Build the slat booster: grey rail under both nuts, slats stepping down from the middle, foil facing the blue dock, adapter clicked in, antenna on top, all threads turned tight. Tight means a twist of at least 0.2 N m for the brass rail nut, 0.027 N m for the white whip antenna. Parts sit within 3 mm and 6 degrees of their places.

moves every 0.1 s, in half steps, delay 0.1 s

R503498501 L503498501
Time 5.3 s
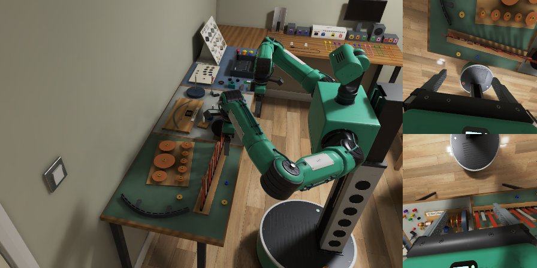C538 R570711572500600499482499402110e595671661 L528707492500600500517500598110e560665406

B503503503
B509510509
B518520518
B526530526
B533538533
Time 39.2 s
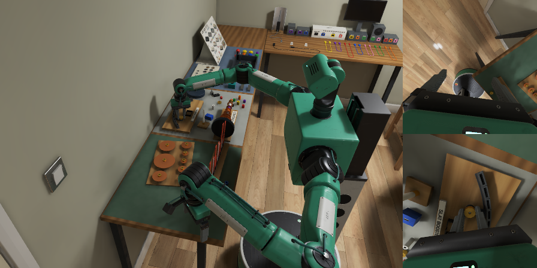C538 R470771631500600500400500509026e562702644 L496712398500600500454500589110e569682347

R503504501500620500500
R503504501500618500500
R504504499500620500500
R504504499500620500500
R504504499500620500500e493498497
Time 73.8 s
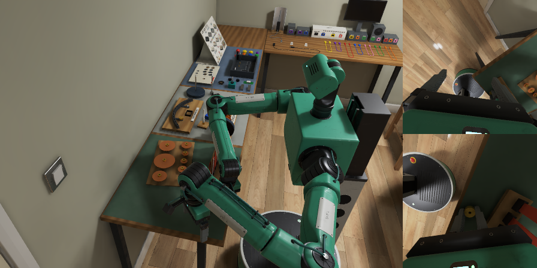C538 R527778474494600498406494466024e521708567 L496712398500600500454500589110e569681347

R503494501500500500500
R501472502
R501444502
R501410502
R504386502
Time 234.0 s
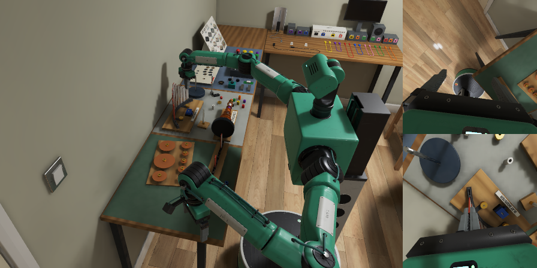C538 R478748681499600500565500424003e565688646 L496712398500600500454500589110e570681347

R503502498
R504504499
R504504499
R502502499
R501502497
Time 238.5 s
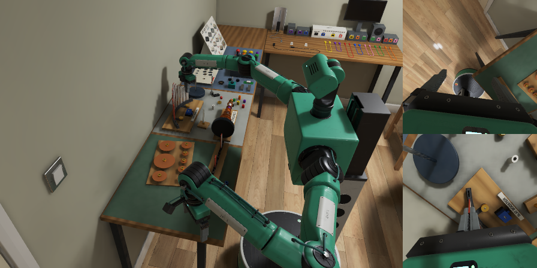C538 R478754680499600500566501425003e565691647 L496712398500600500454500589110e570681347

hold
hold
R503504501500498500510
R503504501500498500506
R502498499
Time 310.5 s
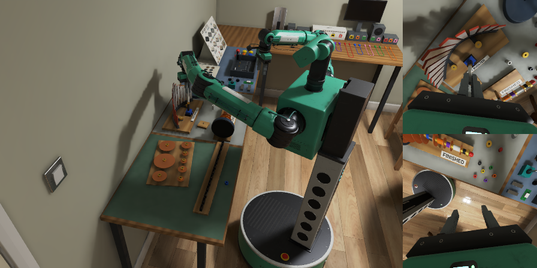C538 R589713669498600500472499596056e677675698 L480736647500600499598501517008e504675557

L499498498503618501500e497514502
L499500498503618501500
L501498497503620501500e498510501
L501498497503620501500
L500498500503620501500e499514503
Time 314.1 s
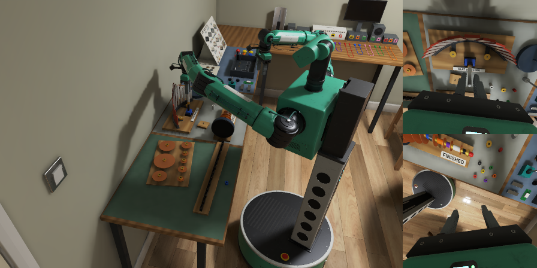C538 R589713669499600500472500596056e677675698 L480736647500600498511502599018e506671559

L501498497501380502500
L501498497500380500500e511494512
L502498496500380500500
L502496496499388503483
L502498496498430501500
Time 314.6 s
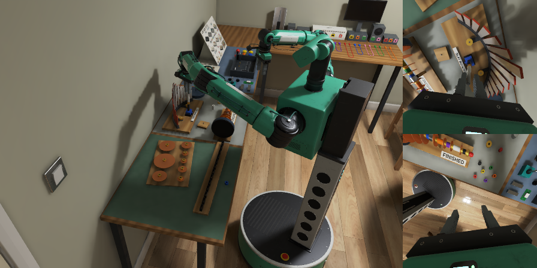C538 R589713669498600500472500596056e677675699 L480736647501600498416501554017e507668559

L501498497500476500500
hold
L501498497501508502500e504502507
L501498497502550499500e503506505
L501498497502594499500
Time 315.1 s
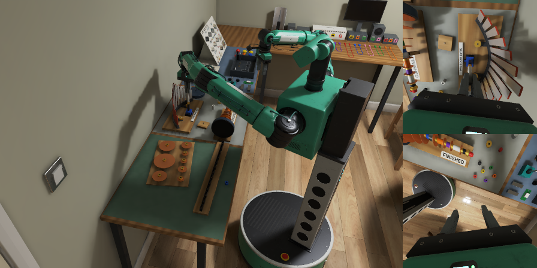C538 R589713669499600500472500596056e677675698 L480736647500600498409501542007e508668560

L501498497502616499500
L501498497502620499500e497516502
L499498496502620499500
L501498497500620500500
L499498496500618500500e497514502
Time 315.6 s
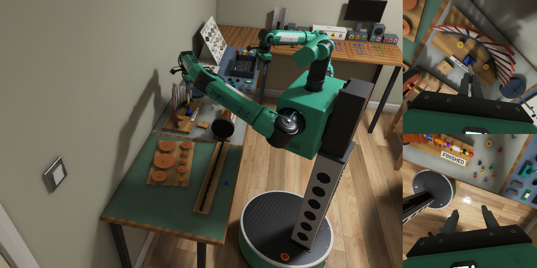C538 R589713669498600500472500596056e677675698 L480736647500600498494502600007e506672558

L499498496502618499500
L498498497502620499500e497514499
L499500498503620501500
L499498498501620502500e499512503
L501498497501620502500
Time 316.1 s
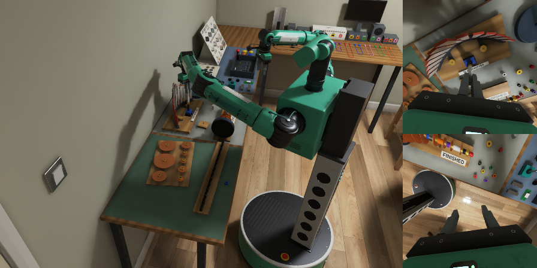C538 R589713669498600500472500596056e677675698 L480736647500600499587501549007e504674557

L501498497503620501500e497510502
L499498498503620501500
L499498498503620501500
L502498499503620501500e498514504
L502498499503620501500
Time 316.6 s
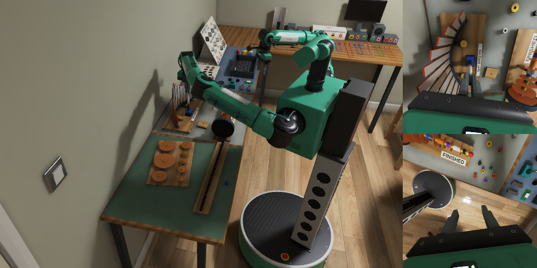C538 R589713669498600500472500596056e677675698 L480736647500600499575499434007e503677557

L502498499503620501500e501510504
L501498497503620498500
L501498497503620498500e499512503
L501500497502620499500
L502498499503612501500e502510506
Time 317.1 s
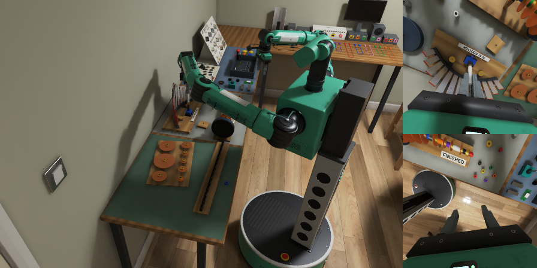C538 R589713669498600500472500596056e677675698 L480736647501600499484499401007e503680557

L502498499503570501500
hold
L501498497502504499500
hold
hold
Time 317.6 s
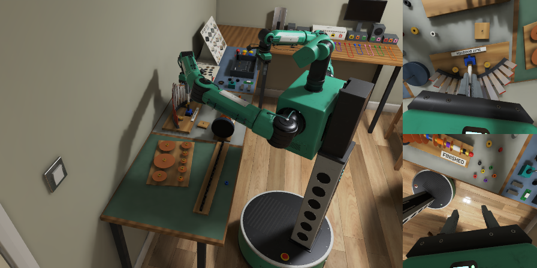C538 R589713669498600500472500596056e677675698 L480736647501600499445499417007e503680557

L502498499503500501510
hold
hold
hold
L499498496500492500500
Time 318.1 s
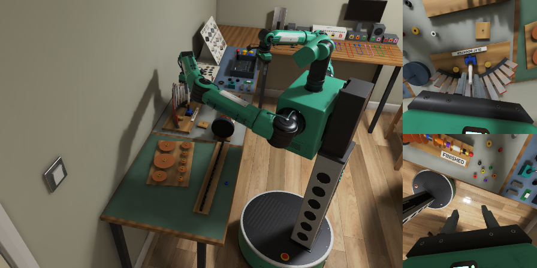C538 R589713669498600500472500596056e677675698 L480736647501600500445500417017e502680557

L499498496500450500500
L501498497500406500500e504496507
L501498497500386500500
L502498496498382501500e506494506
L502498496499380503500
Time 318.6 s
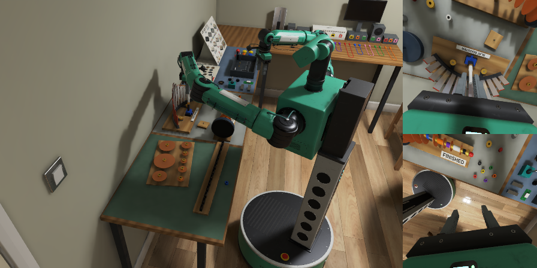C538 R589713669498600500472500596056e677675698 L480736647501600500510500401017e502679556

L501496497499380503500e507492507
L501498497500380500500
L501498497500382500500e508494509
L499498496500382500500
L501496497501380502500e507492510
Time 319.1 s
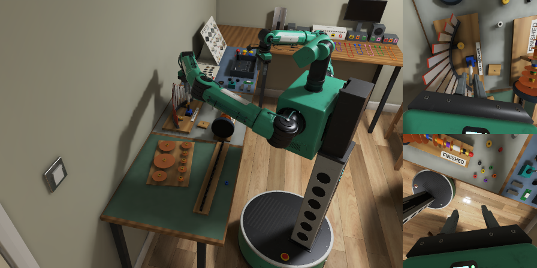C538 R589713669499600500472500596056e677675698 L480736647499600500594501466017e503676557

L502498496498380501500
L502498496500382500500e508494512
L499500496500382500500
L499498496501382502500e508492512
L502498496498382501500
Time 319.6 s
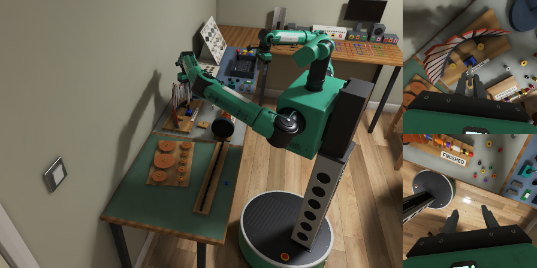C538 R589713669498600500472500596056e677675698 L480736647499600499564502577017e505673558

L502496496500380500500
L501498497501380502500e509492511
L499498496501380502500
L502496496498382501500
L501498497500382500500e511496512
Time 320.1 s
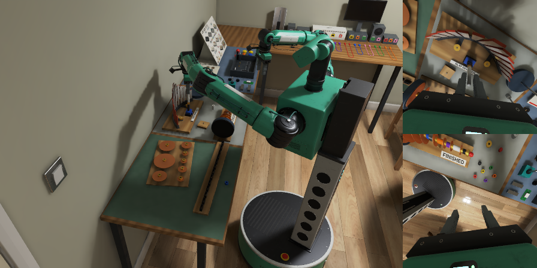C538 R589713669498600500472500596056e677675698 L480736647500600498470502595017e506671559

L501500497501382502500
L502498496501388502483
L502498496500430500500
L501496497500476500500
L501498497500496500500
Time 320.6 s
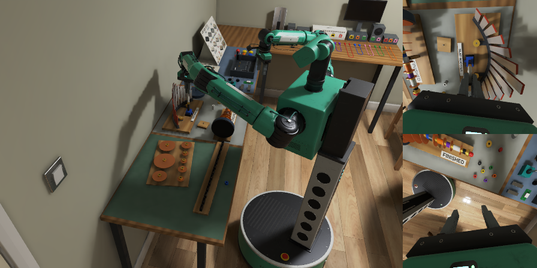C538 R589713669498600500472500596056e677675698 L480736647501600498408501539007e507669559

L501498497500508500500e507500507
L502498496500546500500e503506508
L502496496500586500500
L499498496502606499500e496516501
L498498497502610499500
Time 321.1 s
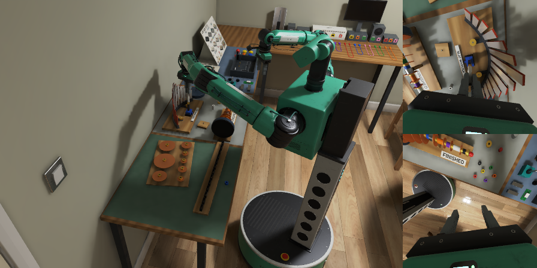C538 R589713669498600500472500596056e677675698 L480736647500600498441502580007e507670559

L501498497502610499500
L501500497500610500500e498516504
L499498496500610500500
L501498497501610502500e498510501
L498498497503610501500
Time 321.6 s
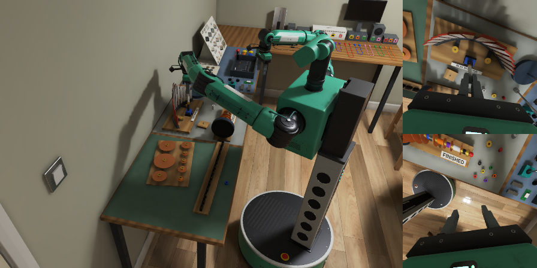C538 R589713669498600500472500596056e677675698 L480736647500600498538502592007e505673558

L499498498503610501500
L499498498501610502500e499510503
L499498498501610502500
L499498498503610501500
L499498498503610501500e497512499
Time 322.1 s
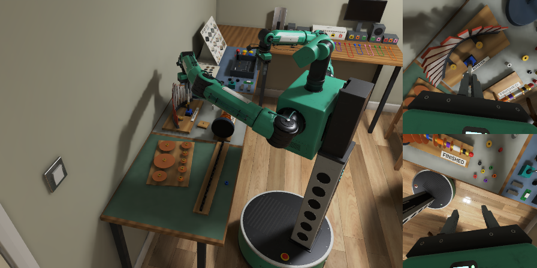C538 R589713669498600500472500596056e677675698 L480736647500600499599500514008e504676557

L499498498503610501500
L501498497503610501500e498510504
L501498497503610501500
L502498499503610501500e499510503
L502498499503610501500
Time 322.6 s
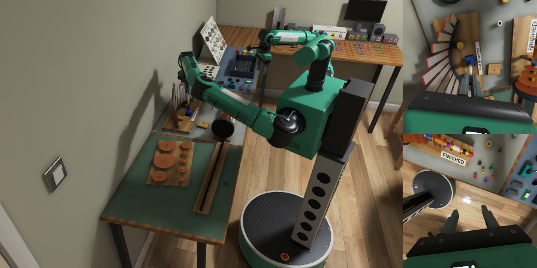C538 R589713669498600500472500596056e677675698 L480736647500600499563499423008e503678557

L502498499503610501500
L499498498503610498500e502508506
L499498498503610498500
L502498499504610499500
L502498499503604501500
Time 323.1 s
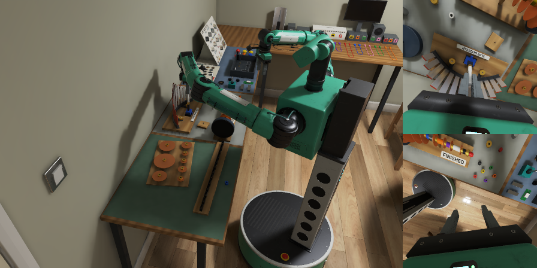C538 R589713669498600500472500596056e677675698 L480736647501600499477499403008e502680557

L502498499503566501500e502504503
hold
hold
hold
L501498497502520499500
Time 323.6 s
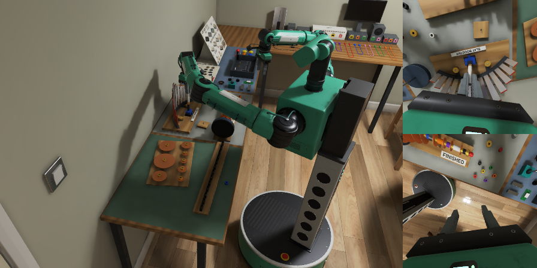C538 R589713669498600500472499596056e677675698 L480736647500600499441499419008e503680557

L501498497502536499500
L501498497502528499500
hold
hold
L502498496502496499500
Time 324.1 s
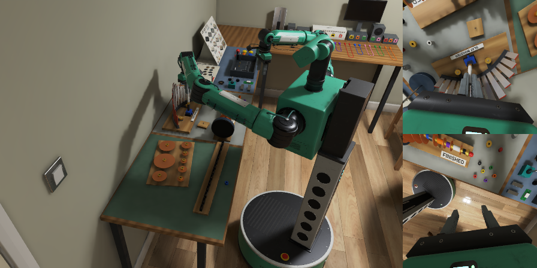C538 R589713669498600500472500596056e677675698 L480736647500600499428499431007e502681557

L502498496502492499500
L501498497502492499500
L502498499500496500523
hold
hold
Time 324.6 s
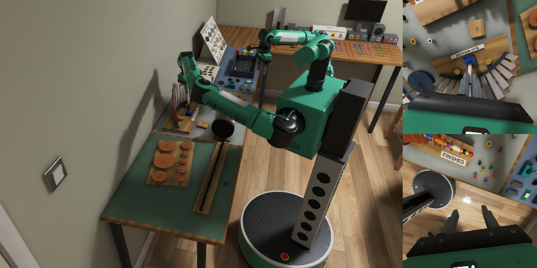C538 R589713669498600500472500596056e677675698 L480736647501600499431500428030e502681557

L499498496502500499500
L499494496
L501476494
L502454496
L509432492e509464503
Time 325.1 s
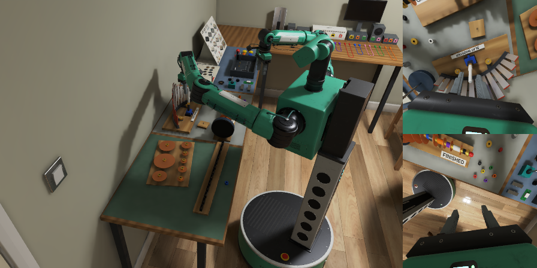C538 R589713669499600500472500596056e677675698 L480733647501600500431500428030e502679557

L519418485
L528404474
L538400467500500500540
L538406467500500500540e503448476
L536418471500500500540
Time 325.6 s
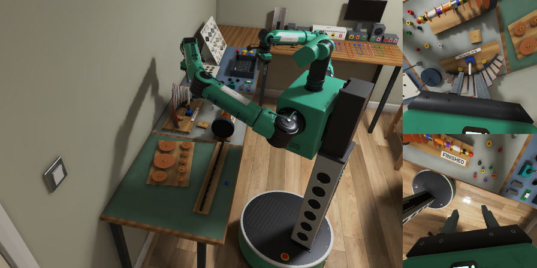C538 R589713669498600500472500596056e677675698 L487710642501600500431500428049e502665550

L526436478500500500530
L518454483
L511476491
hold
hold
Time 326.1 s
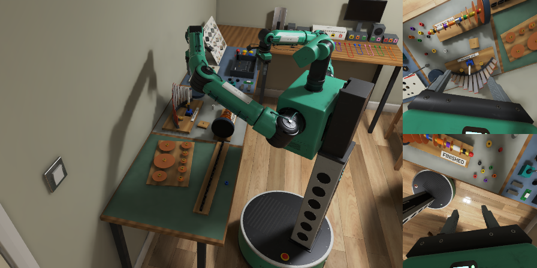C538 R589713669498600500472500596056e677675698 L492697638501600500431500428090e503660547

hold
hold
hold
hold
hold
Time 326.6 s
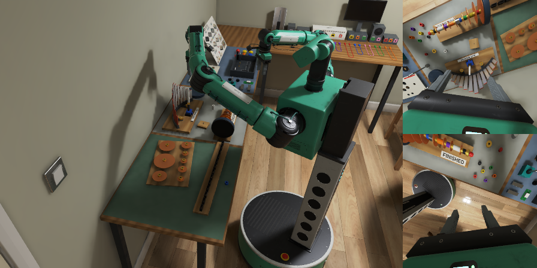C538 R589713669498600500472500596056e677675698 L492697638501600500431500428090e503660547

hold
hold
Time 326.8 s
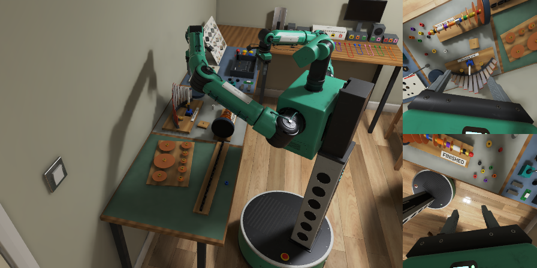C538 R589713669498600500472500596056e677675698 L492697638501600500431500428090e503660547

hold
hold
hold
L499498496
done
